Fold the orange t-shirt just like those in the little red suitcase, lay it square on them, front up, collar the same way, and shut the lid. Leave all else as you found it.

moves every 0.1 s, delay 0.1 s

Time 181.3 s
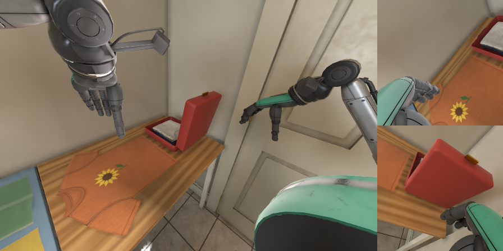C531 R563551342500600500444500583096t515488623i521606624m504606625r487607622l472604602e615560275 L459538319500600501556501417096t515512623i521394624m504394625r487393622l472396602e410509243 E466524

hold
E510507
E535523
E569546
E600566
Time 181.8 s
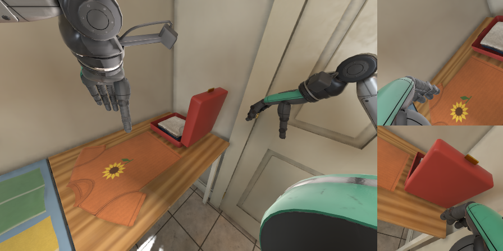C534 R571550338500600500449500586096t515488623i521606624m504606625r487607622l472604602e618559268 L465537322500600501551501414096t515512623i521394624m504394625r487393622l472396602e411508250 E470527

E615576
E610573
E586557
hold
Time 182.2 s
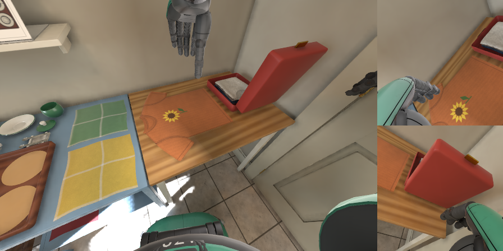C552 R611544300500600500492500600096t515488623i521606624m504606625r487607622l472604602e624553216 L509531332500600501508501400096t515512623i521394624m504394625r487393622l472396602e429502290 E496544

hold
hold
hold
hold
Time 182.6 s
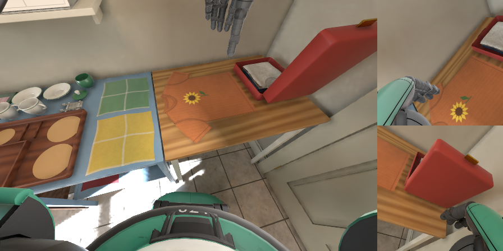C557 R619543287500600500504500600096t515488623i521606624m504606625r487607622l472604602e621552202 L522530331500600501496501400096t515512623i521394624m504394625r487393622l472396602e437500300 E503549

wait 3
L500501501
L500504503500502499500e498510504
L499507506500503498500e497516506
L498510509500504498500e495523508
L497513511500505497500e494531509
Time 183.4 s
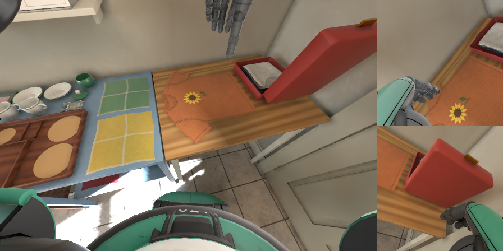C557 R619543287500600500504500600096t515488623i521606624m504606625r487607622l472604602e621552202 L522531333501600501493501400096t515512623i521394624m504394625r487393622l472396602e436504301 E503549

L495516514501505497500e491535508
L492520517501504496500e490542507
L489522519502503496500e488546504
L484527521502502496500e489553502
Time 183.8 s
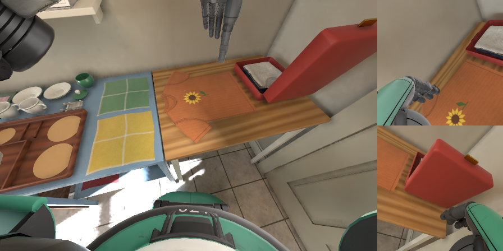C557 R619543287500600500504500600096t515488623i521606624m504606625r487607622l472604602e621552202 L520538339506600501487502401096t515512623i521394624m504394625r487393622l472396602e433518304 E503549

L480528522502501497500e488553497
L475533523502499498500e487554493
L471534522503497499500e486551488
L466536520502496500500e486550485
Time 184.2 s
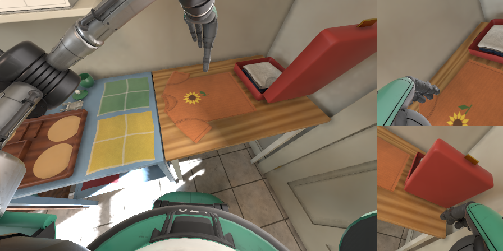C557 R619543287500600500504500600096t515488623i521606624m504606625r487607622l472604602e621552202 L512550348510599504485505401096t515512623i521394624m504394625r487393622l472396602e428540304 E503549

L464535518502495502500e487546481
L463536515502494503500e489541480
L464533511502494504500e489535479
L466531508501494505500e490530480
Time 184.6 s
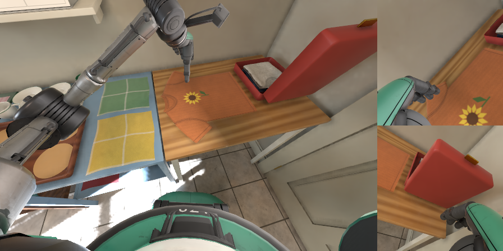C557 R619543287500600500504500600096t515488623i521606624m504606625r487607622l472604602e621552202 L498565356508599507492508401096t515512623i521394624m504394625r487393622l472396602e423559296 E503549

L470525505501495505500e492523483
L476520503500496504500e494517486
L483514501500497503500e496512490
L491507501e498506494
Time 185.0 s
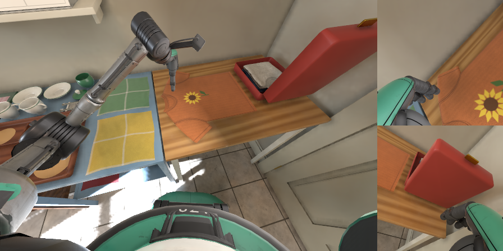C557 R619543287500600500504500600096t515488623i521606624m504606625r487607622l472604602e621552202 L484576358502600508499508400096t515512623i521394624m504394625r487393622l472396602e419569289 E503549

hold
hold
hold
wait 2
R500501500
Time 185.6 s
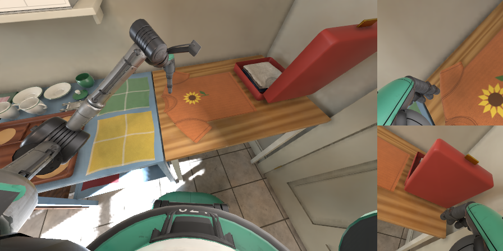C557 R619543287500600500504500600096t515488623i521606624m504606625r487607622l472604602e621552202 L482578359500600508500508400096t515512623i521394624m504394625r487393622l472396602e419571287 E503549

R500503501500501501500
R500507503499502502500e499506502
R500511505499503503500e499509506
R500515507498503503500e499511507
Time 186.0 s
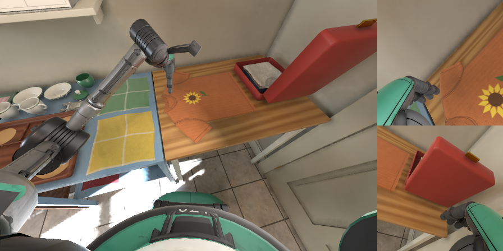C557 R619545288498600499506501600096t515488623i521606624m504606625r487607622l472604602e621553203 L482578359500600508500508400096t515512623i521394624m504394625r487393622l472396602e419571288 E503549

R499519509498504503500e498512508
R497521512498505504500e497514509
R495524514497505505500e497515511
R492527516497504505500e496518514
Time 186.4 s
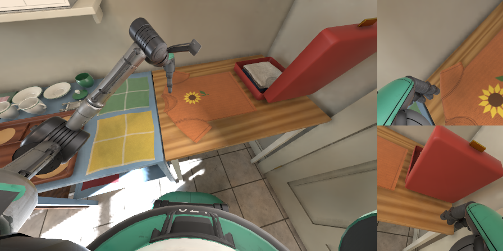C557 R618553292493600496512504599096t515488623i521606624m504606625r487607622l472604602e620558205 L482577359500600509500509400096t515512623i521394624m504394625r487393622l472396602e419571288 E503549

R489528518497504505500e495520516
R485529521497504505500e494520518
R481528523497503504500e493519521
R476527525498502503500e492519523
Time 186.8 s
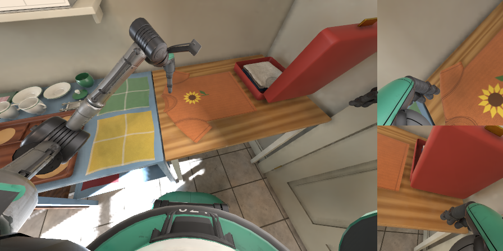C557 R613565300485599492517511598096t515488623i521606624m504606625r487607622l472604602e618565212 L482577359500600509500509400096t515512623i521394624m504394625r487393622l472396602e419571288 E503549

R471526527498502503500e491519525
R467524528498501502500e491518528
R463520529e491516530
R460517528500499500500e490514531
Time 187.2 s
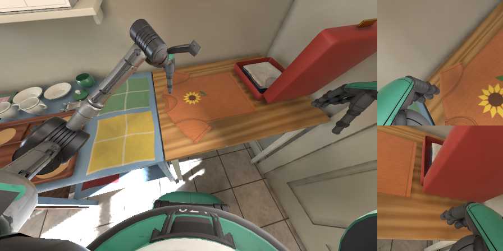C557 R600575311482598489519515597096t515488623i521606624m504606625r487607622l472604602e615573223 L482578359500600508500508400096t515512623i521394624m504394625r487393622l472396602e419571288 E503549

R458513527500499499500e489512531
R456510526501498498500e489509532
R455507524502497497500e489506531
R456505522503497496500e489504529
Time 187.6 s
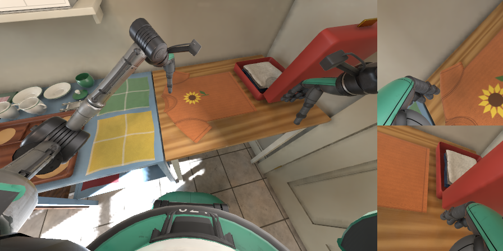C557 R583581322484598488517515597096t515488623i521606624m504606625r487607622l472604602e611577236 L482578359500600509500509400096t515512623i521394624m504394625r487393622l472396602e419571288 E503549

R458502519504497496500
R461500516504497496500
R463498513504497495500
R467498511504497495500e493497522
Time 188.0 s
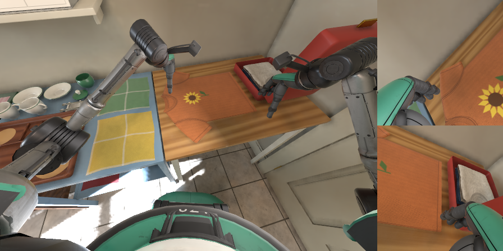C557 R566582330491599492514509599096t515488623i521606624m504606625r487607622l472604602e606578249 L482578359500600508500508400096t515512623i521394624m504394625r487393622l472396602e419571288 E503549

R471498509505497496500e495494519
R476497507504497497500e496495515
R480497505504498497500e495497513
R484498504503499497500e496497510
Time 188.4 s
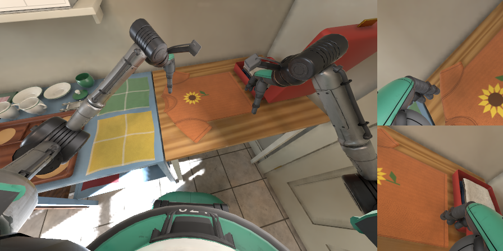C557 R555581334498600497510503599096t515488623i521606624m504606625r487607622l472604602e604577257 L482578359500600508500508400096t515512623i521394624m504394625r487393622l472396602e419571288 E503549

R488499502502499498500e497498507
R494498501
hold
hold
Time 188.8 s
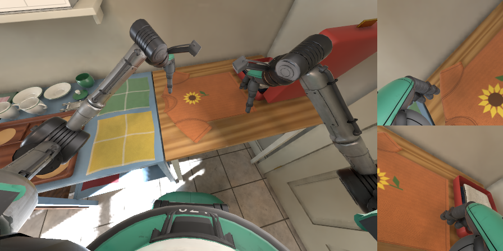C557 R551580335500600500509500600096t515488623i521606624m504606625r487607622l472604602e602576260 L482578359500600508500508400096t515512623i521394624m504394625r487393622l472396602e419571288 E503549

R500500500
hold
B500500501
B503499511
B508498527
B514496545
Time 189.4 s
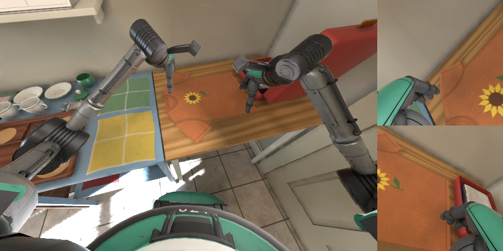C557 R551580335500600500509500600096t515488623i521606624m504606625r487607622l472604602e602576261 L482578359500600509500509400096t515512623i521394624m504394625r487393622l472396602e419571288 E503549

B517496557
B519495561
B517496557
B514496546
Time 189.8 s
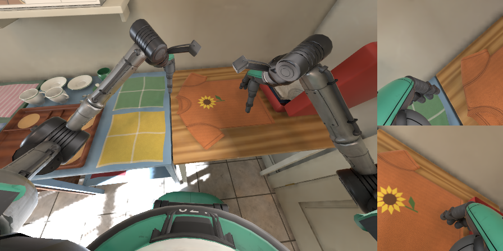C557 R551581335500600500509500600096t515488623i521606624m504606625r487607622l472604602e602576260 L482578359500600508500508400096t515512623i521394624m504394625r487393622l472396602e418571287 E503549

B508498529
hold
hold
hold
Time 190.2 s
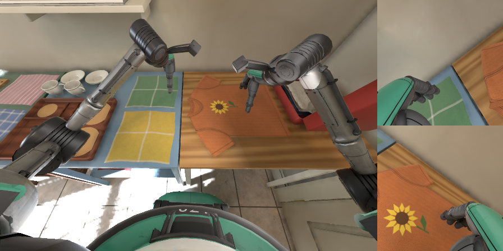C557 R551581335500600499509501600096t515488623i521606624m504606625r487607622l472604602e602576260 L482578359500600508500508400096t515512623i521394624m504394625r487393622l472396602e419571287 E503549

hold
hold
hold
hold
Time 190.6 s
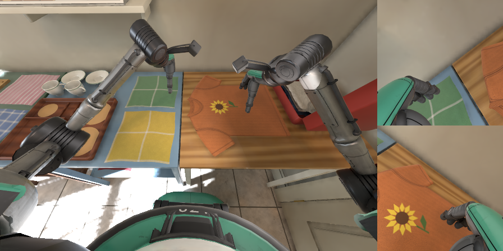C557 R551580335500600500509500600096t515488623i521606624m504606625r487607622l472604602e602576260 L482578359500600508500508400096t515512623i521394624m504394625r487393622l472396602e419571287 E503549

hold
R506503505t500505501i500495501m500495500r500495500l500497502 L503503502t500495501i500505501m500505500r500505500l500503502
R512507511t500510501i500490501m500489500r500489500l500492504 L507508505t500490501i500510501m500511500r500511500l500508504
R517510515500501499500t500511501i500488501m500488500r500488500l500491504 L510511507499500500500t500489501i500512501m500512500r500512500l500509505
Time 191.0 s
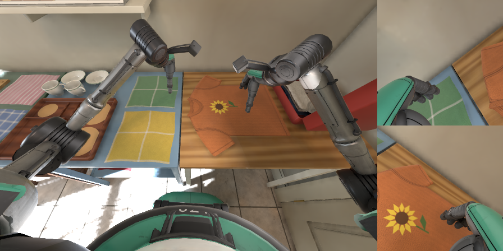C557 R552581336500600500509500600096t515489623i521604625m504605625r487606622l472604602e603576260 L483578359500600508500508400096t515511623i521396625m504395625r488394622l472396602e419571288 E503549

R518510516t500513500i500488500m500488500r500488500l501492504 L511511508t500487500i500512500m500512500r500512500l501508504
R520511517500500499500t500512500i500489500m500488500r500488500l501494503 L511511508499500500500t500488500i500511500m500512500r500512500l501506503
R521512518500501499500t500512500i500489500m500488500r500488500l500491503 L512513509499500500500t500488500i500511500m500512500r500512500l501509502
R523513520500501498500t500503500i500499500m500499500r500494500l500492502 L513514509499500500500t500497500i500501500m500501500r500506500l500508502
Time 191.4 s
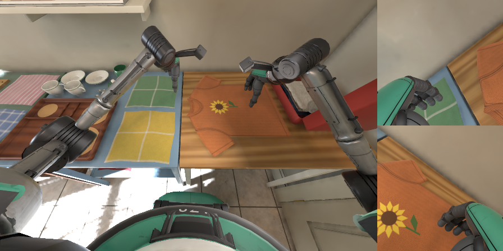C557 R559585342501600499509500600070t515504624i521589626m504590625r488590622l472594607e604575259 L487583362500600507500507400070t515496624i521411625m504410625r488410622l472406608e423572289 E503549

R524514521t500511500i500496500m500498500r500495500l500492500 L514515510t500489500i500504500m500502500r500505500l500508501
R525514522t500501500i500498500m500498500r500498500l500502499 L514515510499500500500t500499500i500502500m500502500r500502500l500502500
R525514523501501499500t500504500i500496500m500495500r500497500l500502498 L515516510t500496500i500504500m500505500r500503500l500504500
R525514523501501498500i500496500m500495500r500498500l500499499 L515515511499500500500i500504500m500505500r500502500
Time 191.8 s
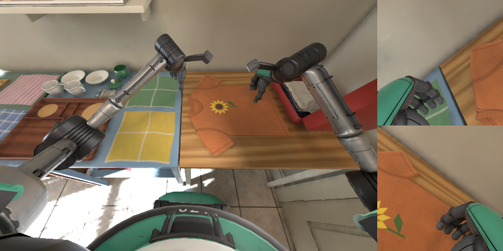C557 R569591351503600499510501599055t515514624i521583626m504585625r488582622l473583610e605574259 L492589366500600505500505400055t515486624i521417626m504415625r488418622l473416609e429572290 E503549

R525515523500501498500t500510499i500495500m500498500l500496500 L515516511t500489499i500506500m500502500
R526515523t501523496i500489499m500495499 L515516511499500500500t500499500i500502500m500502500
R526515523501501499500t500499500i500500499m500499500 L515516511
R525514522501501498500i500503500 L514515511
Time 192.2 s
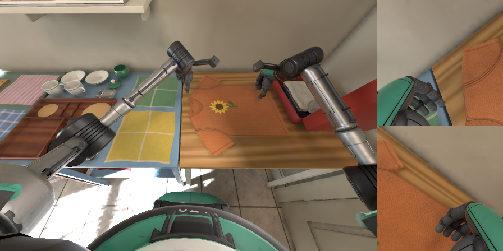C557 R580597361505600498511501599041t515522624i521577625m504580625r488580622l473582609e604573261 L499596371500600503500503400045t515481624i521422626m504419625r488420622l473418609e435572292 E503549

R523513521 L514514510499500500500
R522512520 L513514509
R521512519500501499500 L512513509
R520512518500501498500 L511512508500500499500
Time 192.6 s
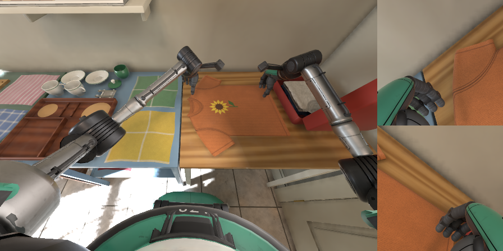C557 R590603370506600499512501599050t515515624i521579625m504579625r488580622l473582609e602572266 L505602375499600501500501400049t515485624i521421626m504420625r488420622l473418609e442571293 E503549

R518510517 L511511508
R516509515501501499500 L510510507499500500500
R513508513 L508508506
R508504508 L505505503
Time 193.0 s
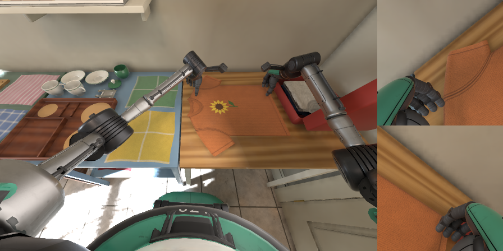C557 R598608377508600498514501599050t515515624i521579625m504579625r488580622l473582609e599570271 L509608379500600500500500400049t515485624i521421626m504420625r488420622l473418609e448570294 E503549

R503501503
hold
hold
hold
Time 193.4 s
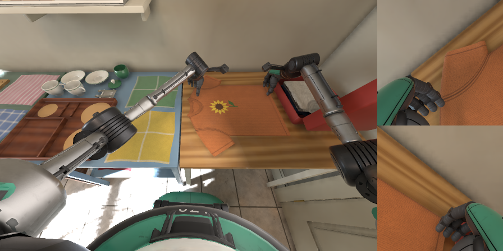C557 R600609380508600499514500599050t515515624i521579625m504579625r488580622l473582609e598569272 L510609380500600500500500400049t515485624i521421626m504420625r488420622l473418609e450570294 E503549

hold
R500501500 L500501500
R500503500 L500503500
R500505499501500500500 L500505500501500500500
R500506499 L500505500
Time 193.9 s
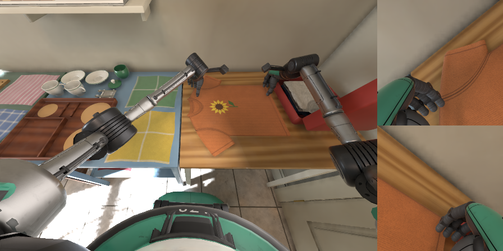C557 R600610380508600499514500599050t515515624i521579625m504579625r488580622l473582609e598570272 L510610380500600500500500400049t515485624i521421626m504420625r488420622l473418609e450570294 E503549

R500506500501500500500 L499505500
R500506500501500500500 L499505500
R500506500501500500500 L499506500501500499500
R501505500501500500500 L500506500
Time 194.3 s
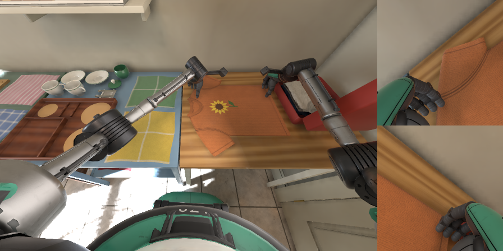C557 R600613380508600500514498599050t515515624i521579625m504579625r488580622l473582609e598571271 L510612380500600501500501400049t515485624i521421626m504420625r488420622l473418609e450571294 E503549

R500505500 L500505500501500500500
R500504499501500500500 L500504500
hold
hold
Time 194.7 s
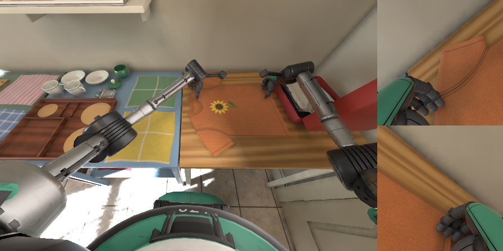C557 R600615380508600502514497599050t515515624i521579625m504579625r488580622l473582609e598572271 L510614380500600502500502400049t515485624i521421626m504420625r488420622l473418609e450572293 E503549

hold
R500500500
hold
R500500500 L500500500
R500501500 L500502500
R500503500 L500503500
R500504500 L500504500
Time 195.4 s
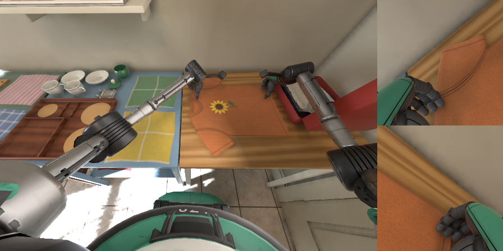C557 R601615380508600502514497599050t515515624i521579625m504579625r488580622l473582609e598572270 L510615380500600502500502400049t515485624i521421626m504420625r488420622l473418609e450572293 E503549

R500503500 L500503500
R500503500 L500503500
R500503500 L500503500
R500504499 L500504500
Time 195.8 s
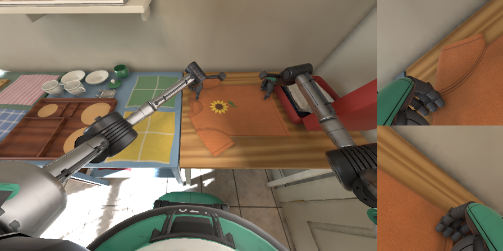C557 R601616380508600502514497599050t515514624i521579625m504579625r488580622l473582609e597572271 L510616380500600502500502400050t515485624i521421626m504420625r488420622l473418609e450572293 E503549

hold
R501504500 Lt500501500
hold
R501505500
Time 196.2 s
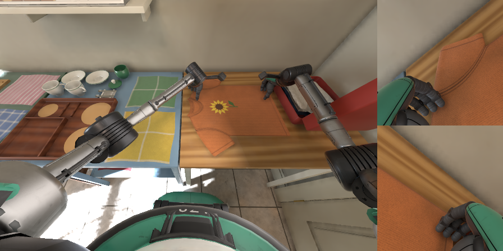C557 R601617380508600502514497599050t515515624i521579625m504579625r488580622l473582609e597572271 L510616380500600502500502400049t515485624i521421626m504420625r488420622l473418609e451572293 E503549

Lt501501500
hold
L500504500
R501504500t500499501
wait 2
Rt500504500i500498500m500499500r500495500l500495500 Lt501497501i500502500m500501500r500505500l500505500
Rt501513498i500493499m500496499r500494500l500494500 Lt501487499i500507499m500504499r500507500l500506500
Rt502523496i500489499m500494499 Lt502478496i500512498m500506499
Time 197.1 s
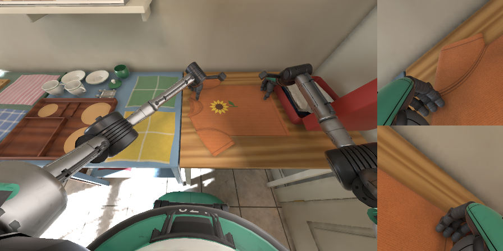C557 R601616380508600502514497599049t515515625i521579625m504579625r488578622l473579609e597572271 L511616380500600502500502400048t514485624i521422626m504421625r488422622l473421609e451572293 E503549

Rt502524494i500488498m500493498r500496500l500497500 Lt502476495i500512498m500507499r500504500l500504500
Rt502521494i500488498m500492499r500495500l500496500 L499504501t502480495i500511498m500508499r500505500l500505500
R500503500t500507499i500493499r500493500l500494500 Lt500494499i500506500r500506500l500506500
R500503499t499497502i500498500m500497501r500494500l500494500 Lt499503502i500502501r500506500l500506500
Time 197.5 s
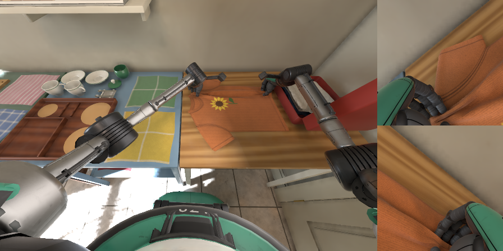C557 R601617380508600502514497599012t517541619i521565623m504570624r488571622l473574609e597572271 L510617380500600502500502400012t517460620i521435623m504430624r488429622l472427609e450572293 E503549

R500503499t499492504i500501501m500498501r500494500l500494500 L499503499t499507503m500502501r500506500l500506500
R500504499t499493503r500495500l500495500 L499504500t499507502r500505500l500505500
Rt499494502i500501501 Lt499506502r500504500l500504500
Rt499494502l500497500 L499505500i500499501m500501501
